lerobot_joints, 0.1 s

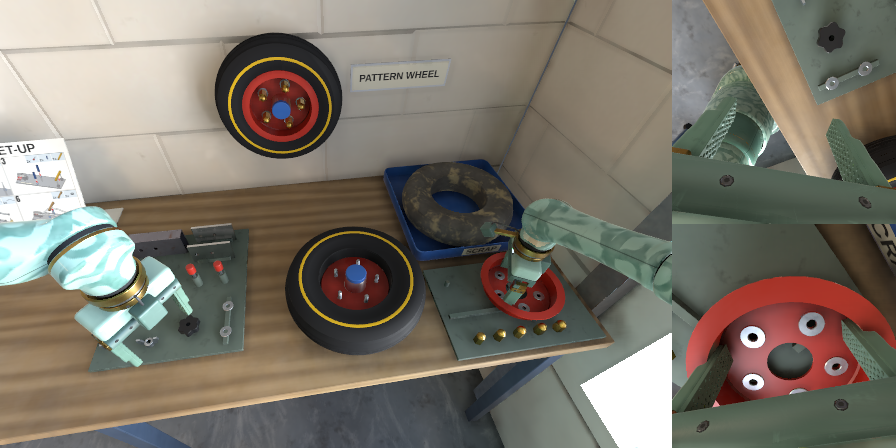R joints 48 50 -67 59 94 -77 -32, 459 -461 35, 0 0 -100, 88 -48 0, 105. L joints 95 50 -117 118 -123 79 98, 374 227 187, -1 0 -100, 77 -64 0, 87. Torso joints 460. Base. Head -9 47. Camera 110 -12 677, 67 -10 -73, -15 -99 0
{"right_j1.pos": 47.6, "right_j2.pos": 50.3, "right_j3.pos": -66.9, "right_j4.pos": 59.3, "right_j5.pos": 94.0, "right_j6.pos": -77.0, "right_j7.pos": -32.3, "right_grip.pos": 95, "left_j1.pos": 94.6, "left_j2.pos": 49.9, "left_j3.pos": -117.4, "left_j4.pos": 117.6, "left_j5.pos": -123.4, "left_j6.pos": 78.7, "left_j7.pos": 97.9, "left_grip.pos": 79, "t1.pos": 459.5, "forward.pos": 0.0, "left.pos": 0.0, "turn_left.pos": 0.0, "pan.pos": -8.6, "tilt.pos": 47.1}

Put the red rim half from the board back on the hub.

{"right_j1.pos": 47.9, "right_j2.pos": 50.7, "right_j3.pos": -66.9, "right_j4.pos": 60.0, "right_j5.pos": 94.2, "right_j6.pos": -77.5, "right_j7.pos": -31.7, "right_grip.pos": 100, "left_j1.pos": 94.6, "left_j2.pos": 49.9, "left_j3.pos": -117.4, "left_j4.pos": 117.6, "left_j5.pos": -123.4, "left_j6.pos": 78.7, "left_j7.pos": 97.9, "left_grip.pos": 79, "t1.pos": 459.5, "forward.pos": 0.1, "left.pos": 0.0, "turn_left.pos": 0.0, "pan.pos": -8.8, "tilt.pos": 47.0}
